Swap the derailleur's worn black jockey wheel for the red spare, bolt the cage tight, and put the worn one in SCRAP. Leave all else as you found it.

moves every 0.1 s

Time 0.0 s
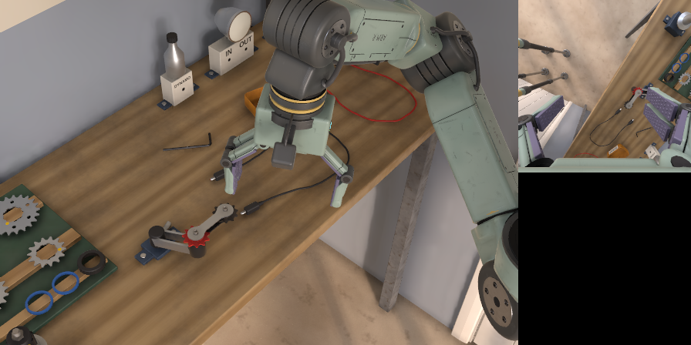C546 R504664396493600495403494522120e561652453

R500500500500500500460
R499503505501502502460
R497507512503505505460
R493513524506510510460
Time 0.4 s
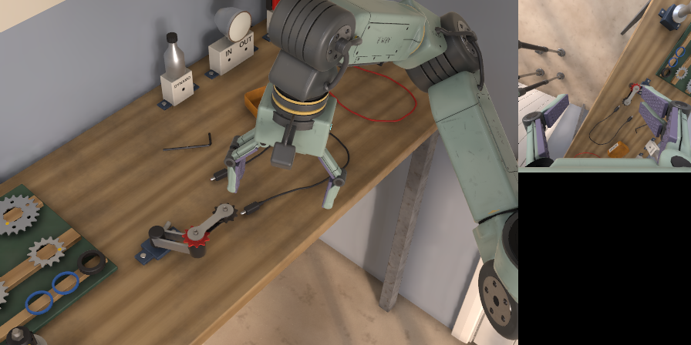C546 R504665398489599498404490525110e563653454

R490520536508514515460
R489524543508516519460
R488525546508517521460
R487525546507518522460
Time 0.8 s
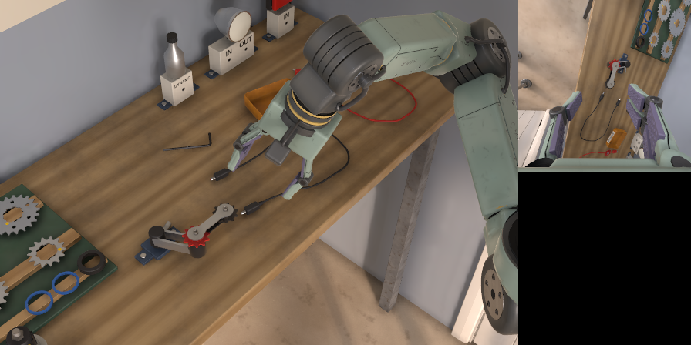C546 R498676418462591517421459545069e578661462

R487526546505517522460
R487527547503516520460
R486526547500515517460
R485525546495514511466
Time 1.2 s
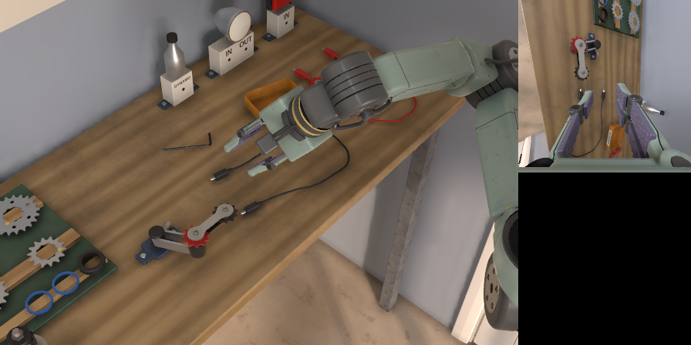C546 R492688438445578530448439560033e593675467

R485524547491514504500
R483519550487515497500
R482512552483516490500e477502501
R482509550482516485500
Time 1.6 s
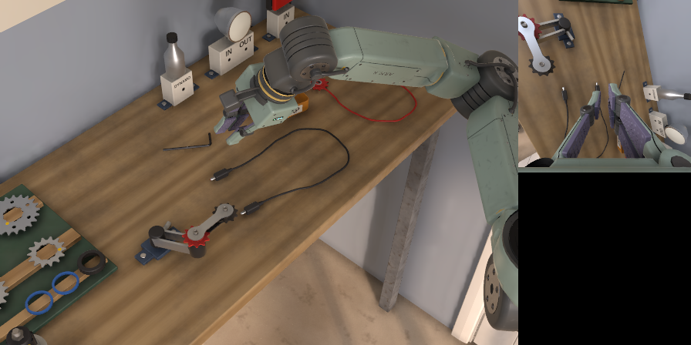C546 R485695461458588524460459582012e590681469

R482511547483516484500
R483519543485515484500e464482493
R485531539487513485500e466489493
R486537536490513487500
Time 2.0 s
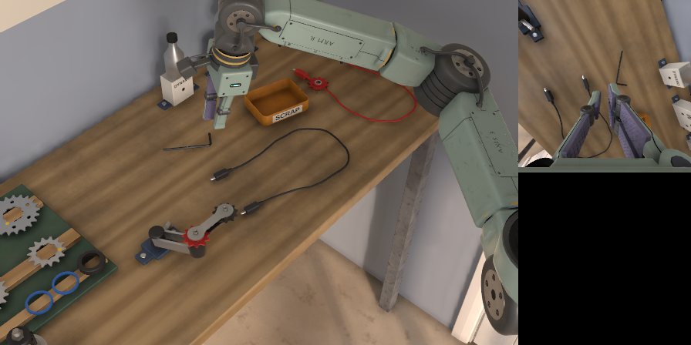C546 R478705479484598509473487595012e574676467

R486540533491512487500
R489536528493510488500
R492526519496507492500
R495514511498504496500
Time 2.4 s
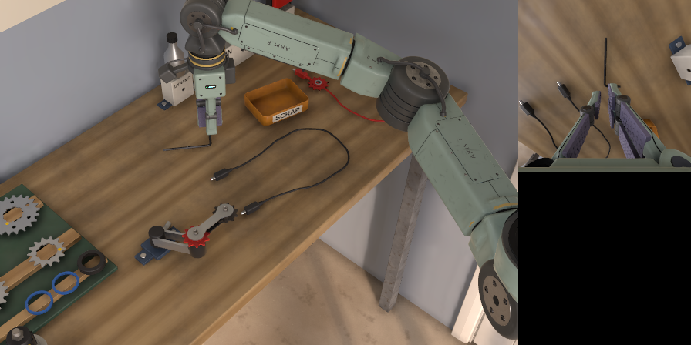C546 R474719490499600500485500599012e559680463

hold
hold
R500500499
hold
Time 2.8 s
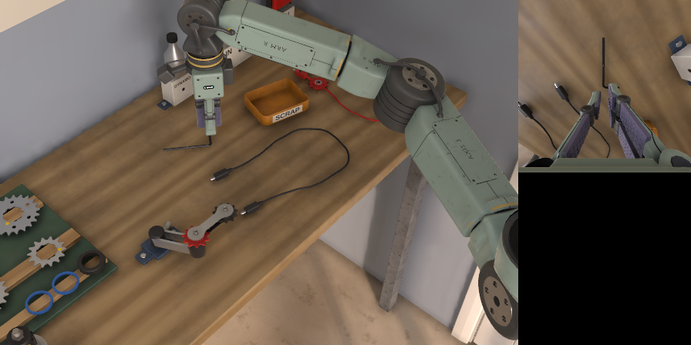C546 R474720490500600500486500599012e557681463

R499501500
R496505499
R491511498
R487518496
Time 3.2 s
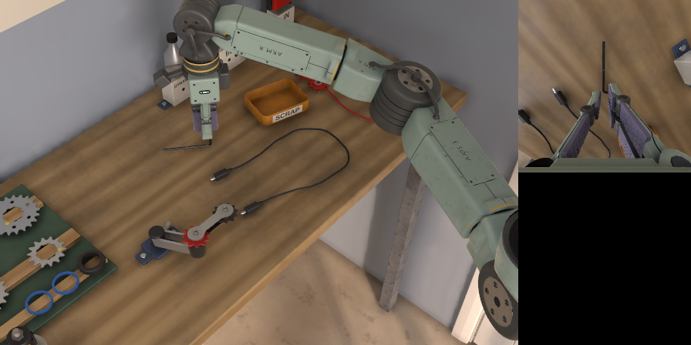C546 R472722490500600500486500599012e556682462

R485521496500501500500
R489519497
R494515498500500500500
R498509500
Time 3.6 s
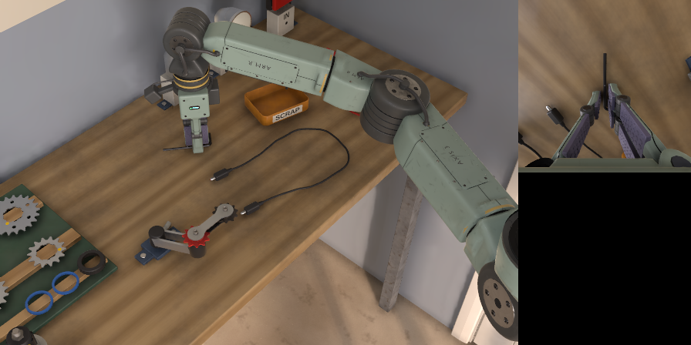C546 R467730489500600500487500599012e552685461

R499507500
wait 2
R499504500
R498501500500501500500
R497500500500506500500
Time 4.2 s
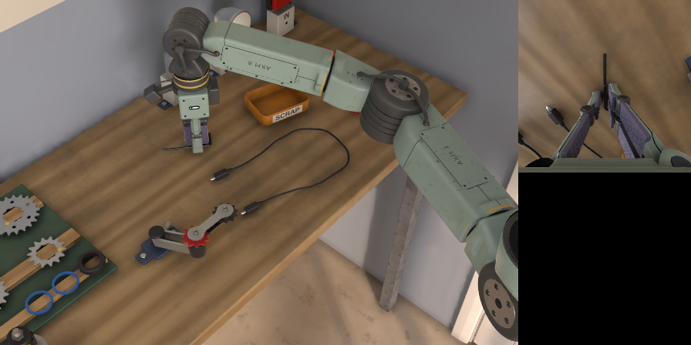C546 R467729489500600500487500599012e551685461

R498500500500512500500
R500500499500521500500
R501500500500530500500
R500500500500535500500
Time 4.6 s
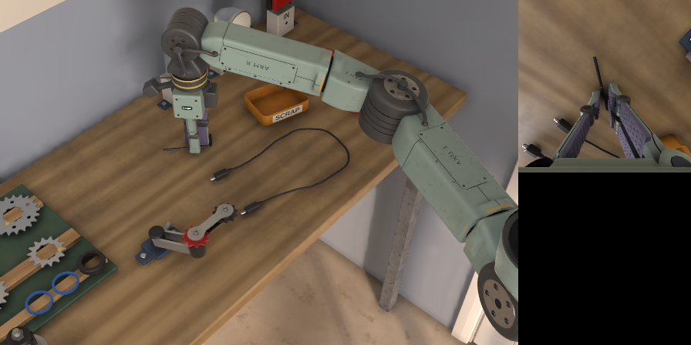C546 R467729488500600500511500599012e551685461

R500500500500536500500
R500500500500536500500
R500500500500536500500
R500500500500536500500
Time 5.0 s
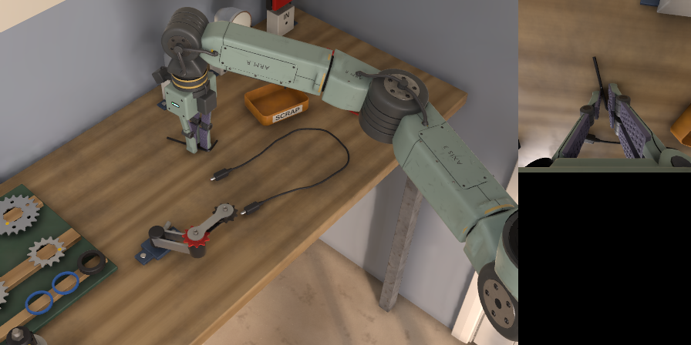C546 R467729488500600500567500575012e551685461

R500500500500533500500
R500500500500526500500
R500500500500517500500
R500501500500508500500
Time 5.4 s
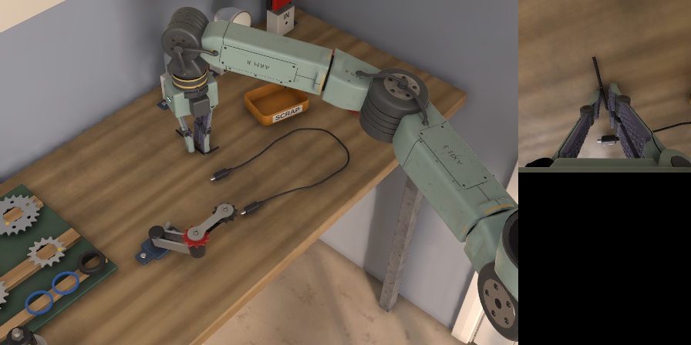C546 R467729488500600500590500544012e551684461

hold
hold
hold
R500497500500501500500
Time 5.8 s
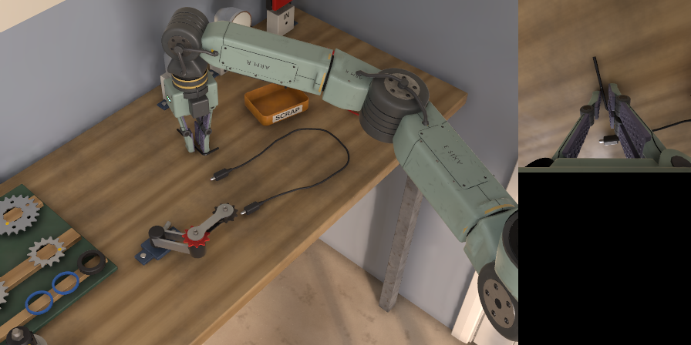C546 R467729488500600500591500542012e551684461

R499492500499503501540
R496485501495512504540
R493481501491523507540
R492482502486534509540
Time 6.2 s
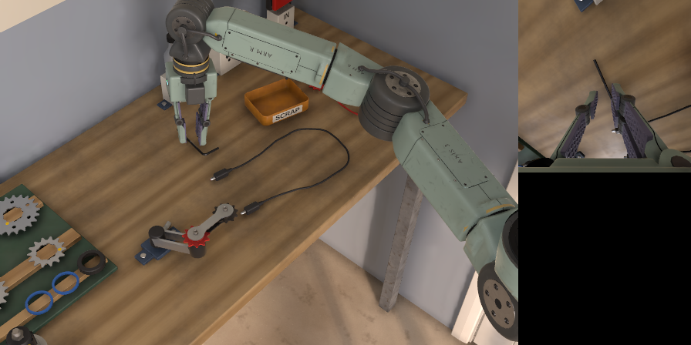C546 R464723489492599491598510518027e551683461

R493486504481541509540
R495493506477543507540
R497499506475542505540
R500503505473541503540e517524509
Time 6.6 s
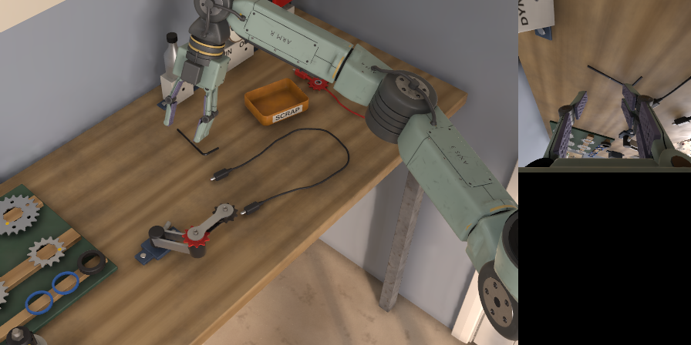C546 R463720491470590470586513451062e555687463

R502504503473537501540
R502505502477529499538
R502504500485517499500
R501502500492509500500
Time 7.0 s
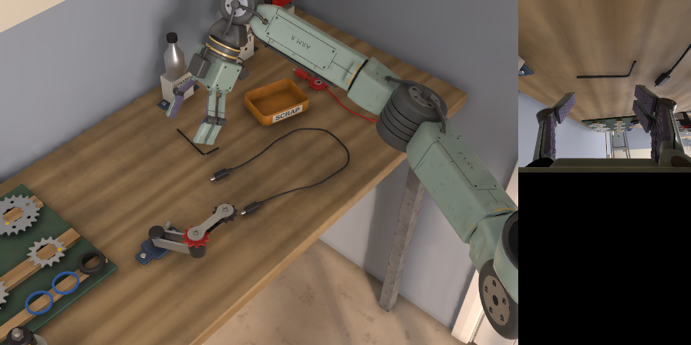C546 R464722492456580459562493422097e561695466

R501501500
hold
hold
R499504500
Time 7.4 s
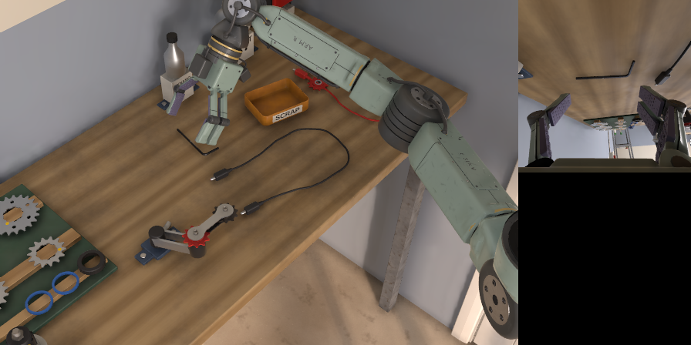C546 R464722492456579458561492421104e562696466

R499509500
R498513500
R498515500500501499500
R499513500
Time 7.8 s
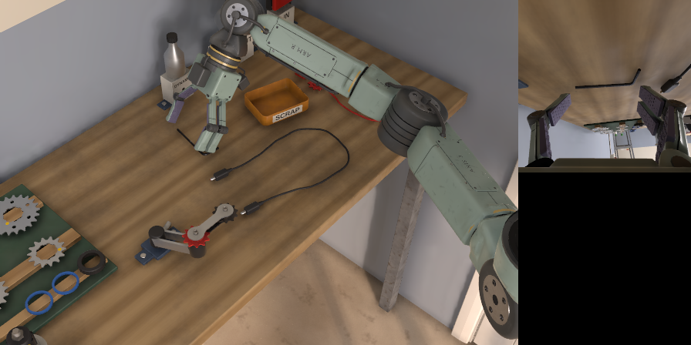C546 R463728492456580459560492421104e562698466

R500510500
R500507500
R500504500
hold
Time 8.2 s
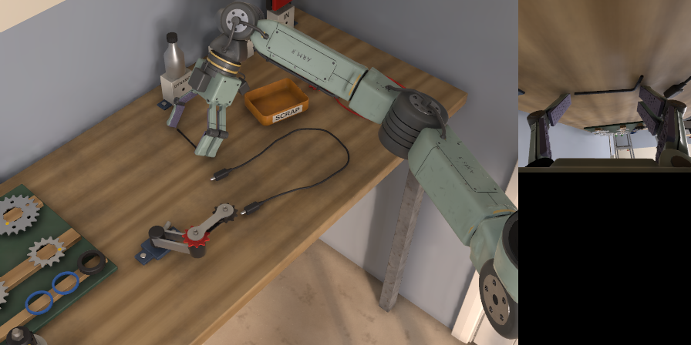C546 R463730492456580459560492421104e562700466

R500502500500500500500
hold
hold
R500502501500500500482
hold
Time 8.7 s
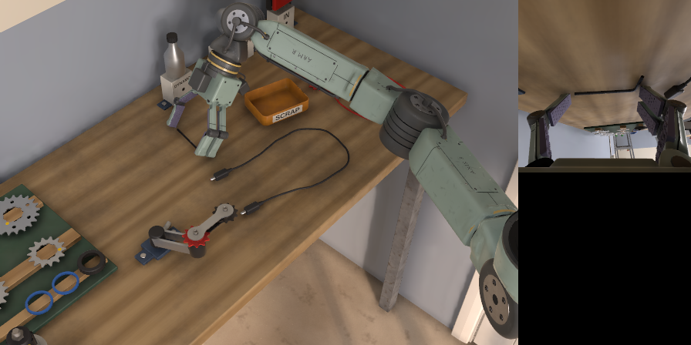C546 R463730492455580459560493421104e563700466

hold
hold
R499504500
hold
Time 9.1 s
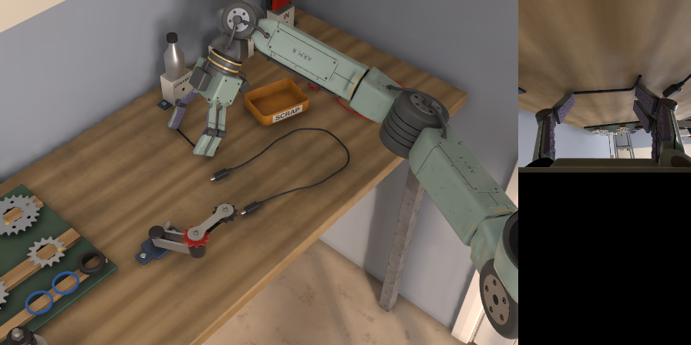C546 R463729492456580459560492421094e563700466

hold
hold
R499505500500500500490
hold
hold
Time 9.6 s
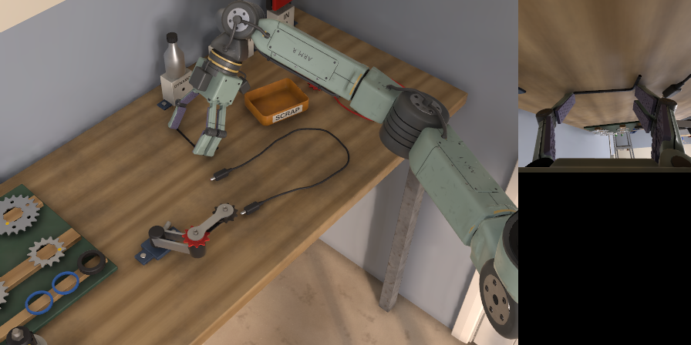C546 R463729492456580459560492421094e563700466

hold
hold
R499498500
R500490501503498501500
R502474502512491503500
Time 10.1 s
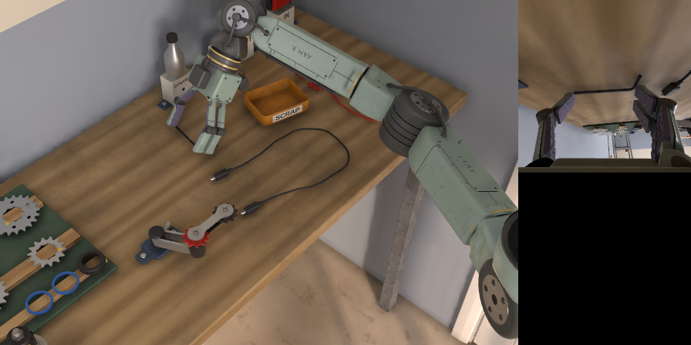C546 R463728492456580460561494421093e563699466

R506461504521484506500
R510455505531475507500
R513456505538469506500
R515465503540466503500
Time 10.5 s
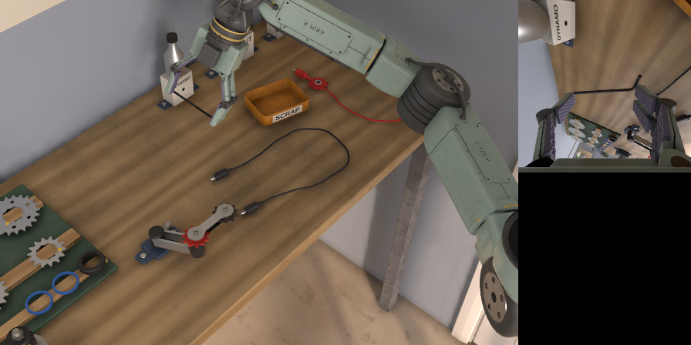C546 R468708494459590487586533461093e569686467

R516477503539465500500
R519492504538464496500
R521503504537464492500
R523511507533463487500
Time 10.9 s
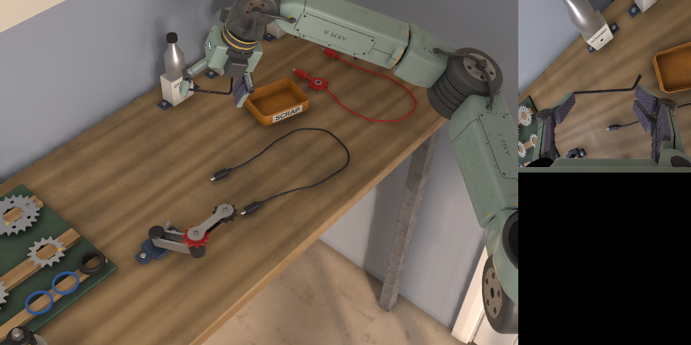C546 R476705495465592519591528531093e580680468

R526513510529461481500
R528513514522461475500
R530512517517461470500
R532508520510462467500
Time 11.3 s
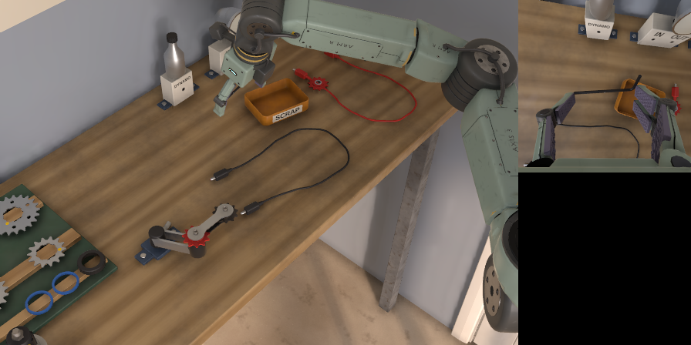C546 R489711502486593533557480580093e585675467

R534504522505461464500
R533501524499463464500
R532500525496463464500
R530504528493463464500
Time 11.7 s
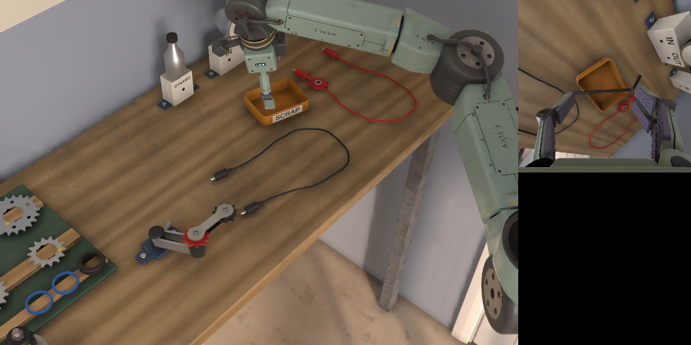C546 R502711511514594532499468595093e578669465

R528510528490465466500
R520512523491473474500
R513510516494483483500
R506505508496491491500
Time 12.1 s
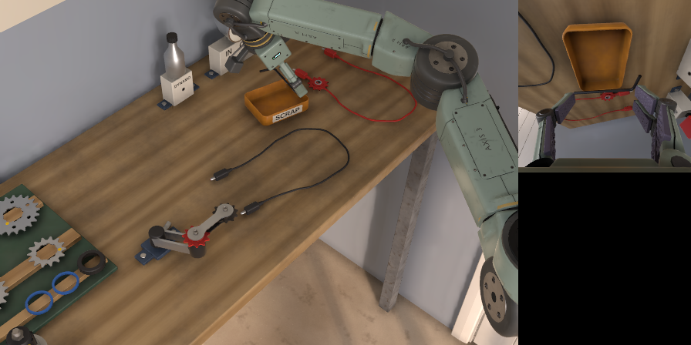C546 R512716522539587530451492587093e569670464

R501502502499497497500
hold
hold
R497504498500501500500
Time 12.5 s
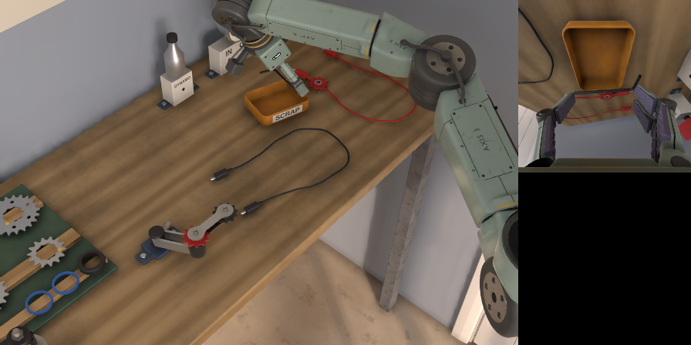C546 R512716522540586531450493586093e568670463

R495508495
R494513494500502500500
R494514494500502500500
R496511496
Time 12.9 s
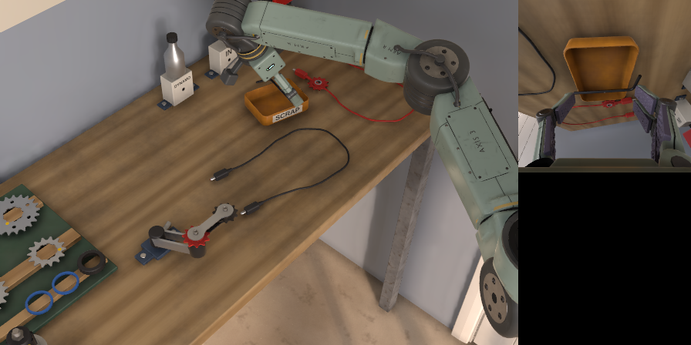C546 R509722519541586530452493587093e567672464

R498506498500500500511
hold
hold
hold
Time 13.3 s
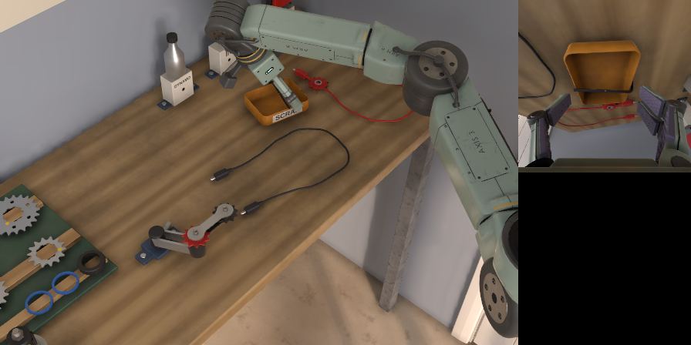C546 R509722519541586530452493587105e566673464

hold
hold
R500498500498500503500
R501496501496501507500
R502493502493502512500
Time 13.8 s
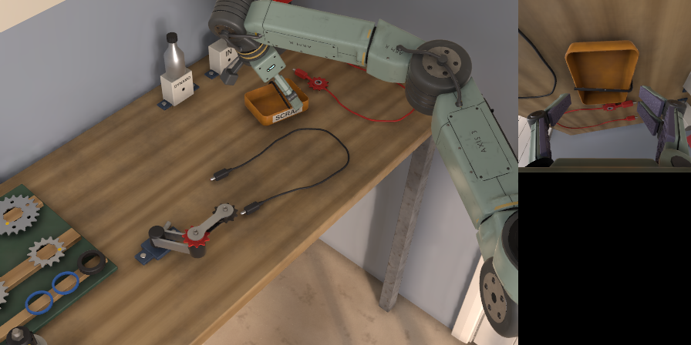C546 R509722519537589527453493588105e568673464

R502491502492506515460
R501492501494516517460
R499495501498528518460
R498496502499537518460
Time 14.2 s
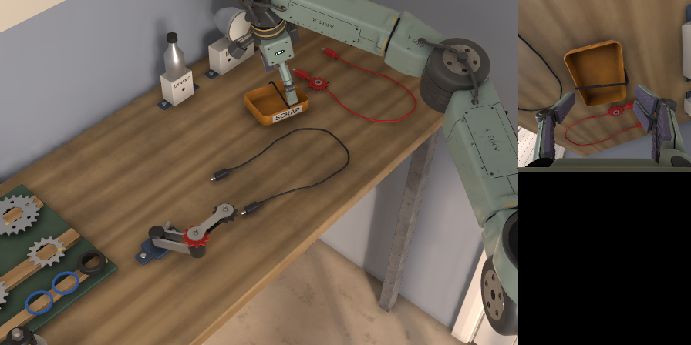C546 R509718520520597515470491595094e575673466

R499496502498541517460e514508504
R499497502496542516460
R500499501494542516460
R501501502490540517460
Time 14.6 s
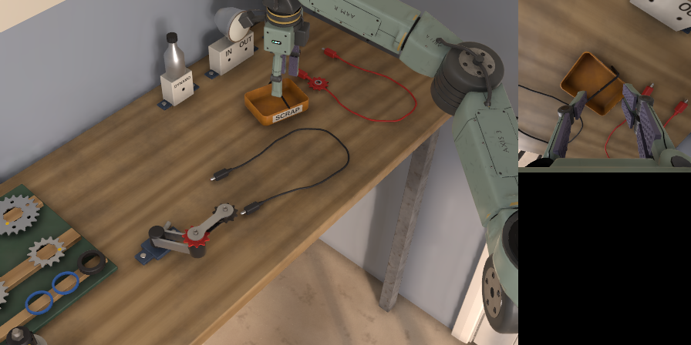C546 R509717521498600503540498591054e582677467

R502504503486537519462
R503506504483536520500
R503506503481534519500
R502506502482528515500
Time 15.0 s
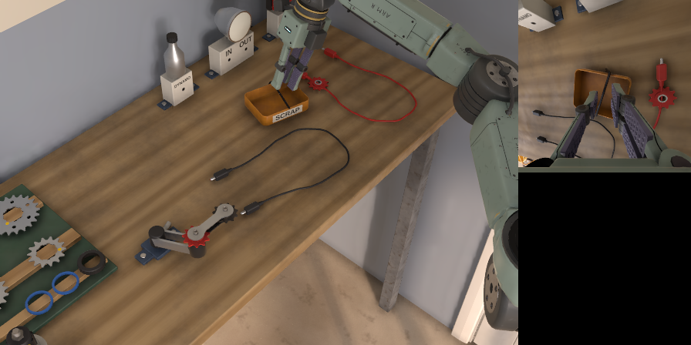C546 R510719522467594489577534554018e594685469

R500508502485521510500
R497510500491511506500
R496511498496504502500
R496509498
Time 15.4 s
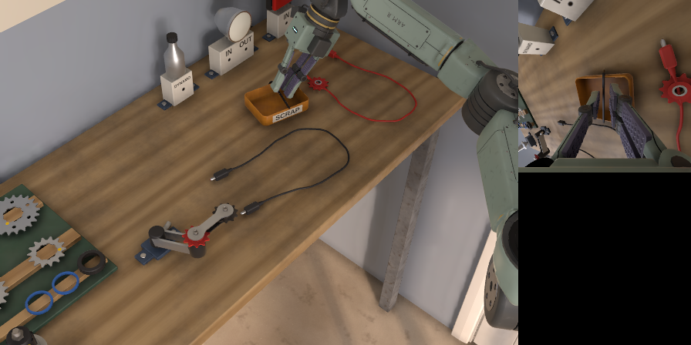C546 R509723522455588483582548531016e598692470

R497506499500500500484
R498503499
hold
hold
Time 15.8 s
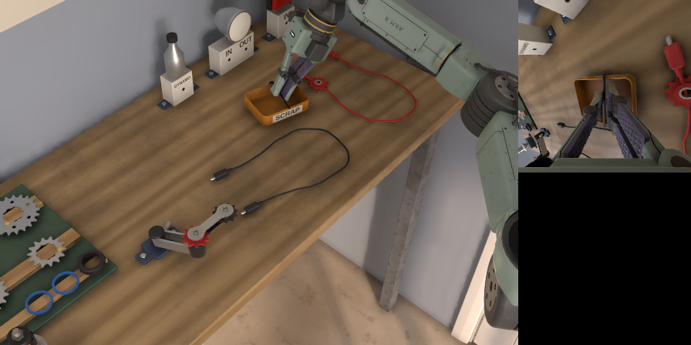C546 R508724522455587483582549531004e598693470

hold
hold
hold
hold
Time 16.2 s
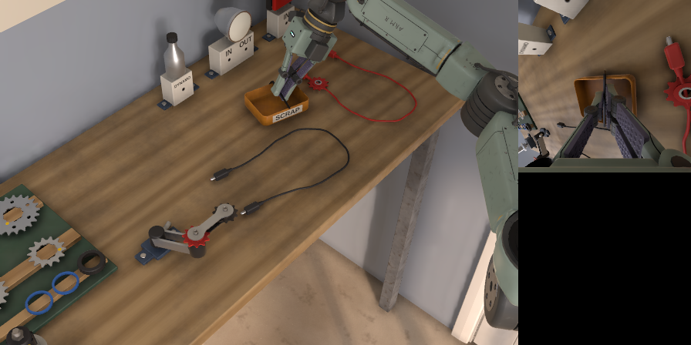C546 R508725522455588483582548531003e598693470

hold
hold
R500494500
R500487499
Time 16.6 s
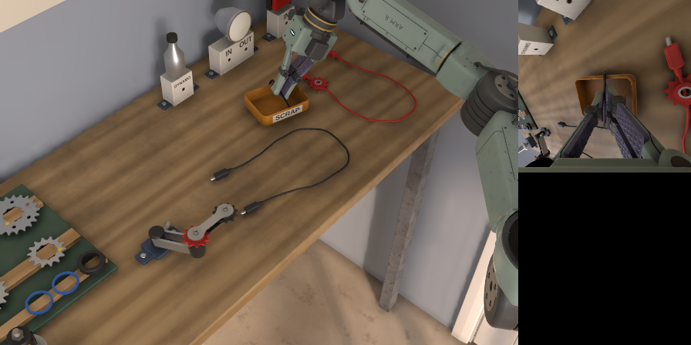C546 R508723522455587483582548531003e597692470

R500476496502500501500
R499468490504500502500
R498462479507501503500
R496463469510501504500
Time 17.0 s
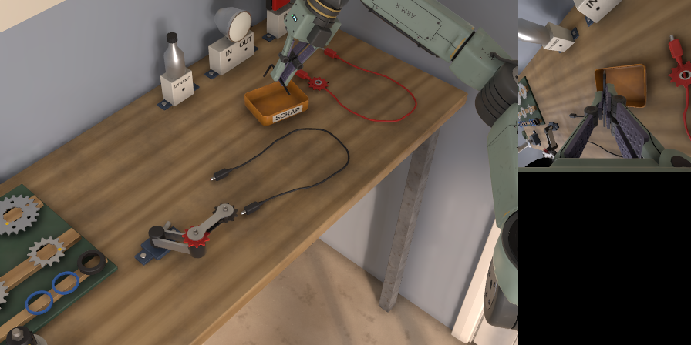C546 R508709515452587491581548534003e602686469

R495471459513502506500
R494482453515502507500e539498490
R493494446517502508500e538504489
R492503440518502508500e536505488
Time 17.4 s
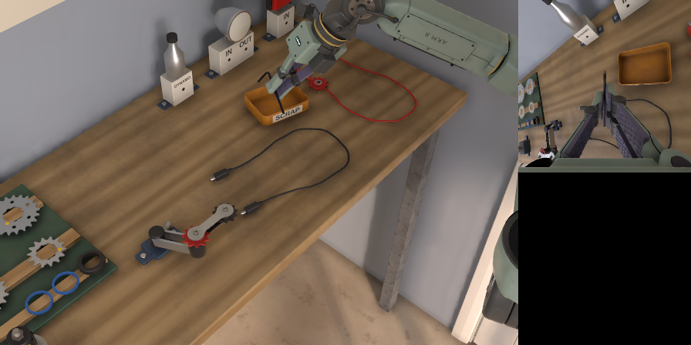C546 R505702497445583511578547542003e619684464

R491507438517502507500
R490507438515501504500
R490505440511500498500
R490501444504499492500
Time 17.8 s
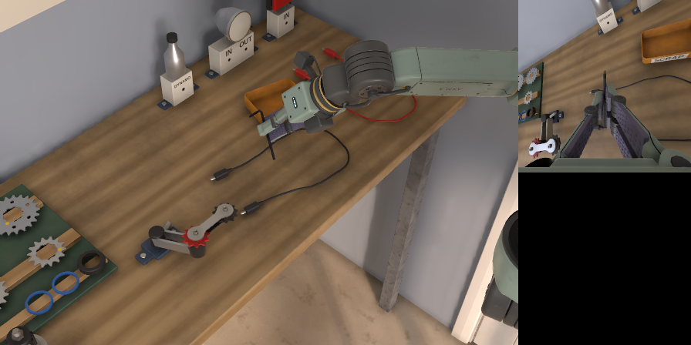C546 R501705467442576531577538550003e625679461

R489496444498498486500
R489493447493498481500
R488491448489498478500e434474506
R487490449488497477500e429487506
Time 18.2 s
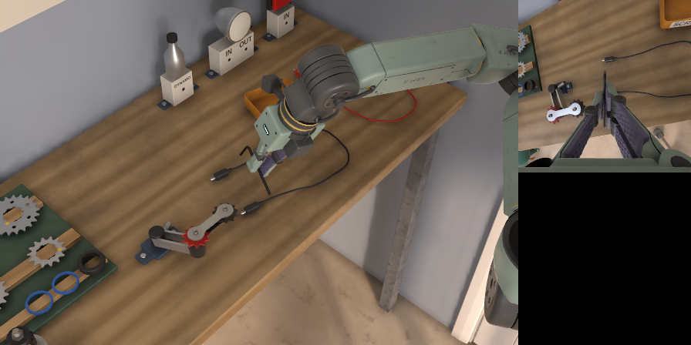C546 R496702444465592520584521550003e604664463

R486490449487497476500e423494502
R486492451487497476500e427493495
R488498459489497480500e442494491
R491504470492498486500e460497492
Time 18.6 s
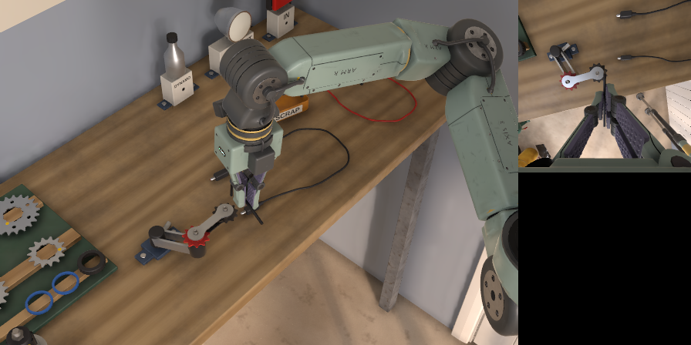C546 R490699425496600503586502551003e574661461

R495507483495499493500e479502496
R498507494
R500504499
R500501500500500500500
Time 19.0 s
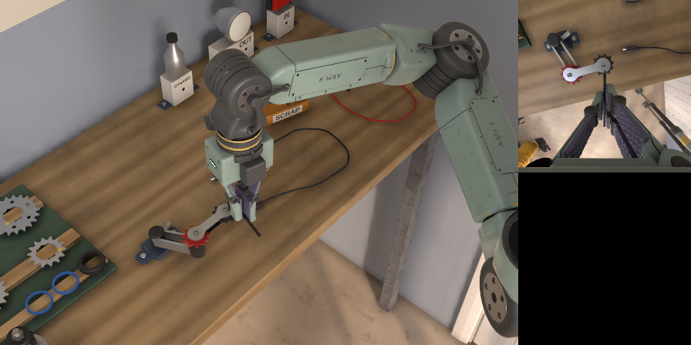C546 R489702422500600500586500552003e569662460

hold
hold
R498500501
R497501503
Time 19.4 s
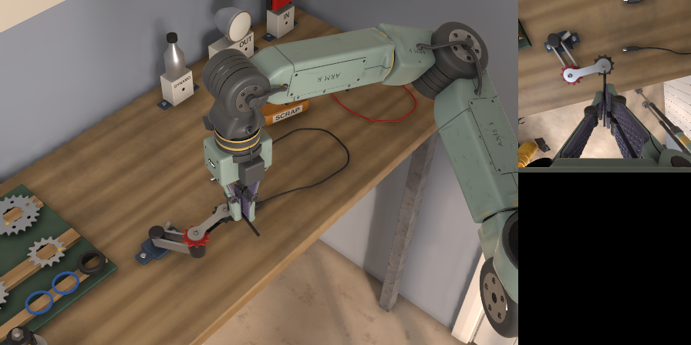C546 R489702422500600500586500552003e568662460

R496502503
R496503503
R497503502
hold
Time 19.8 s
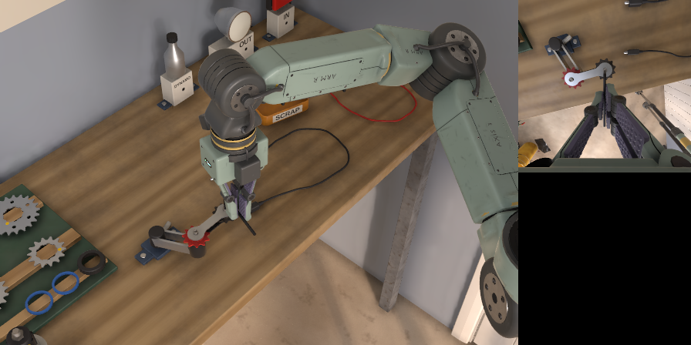C546 R488702423500600500586500552003e567662460

hold
R502501502500492500500
R504500504500484499500
R504499505500482499500
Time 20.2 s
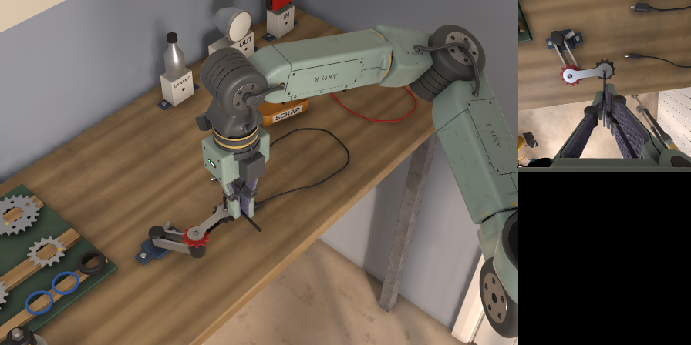C546 R489702424500600500577500564003e568663461

R504499504500483500500
R503500502500489500500
R501502500
R500502500
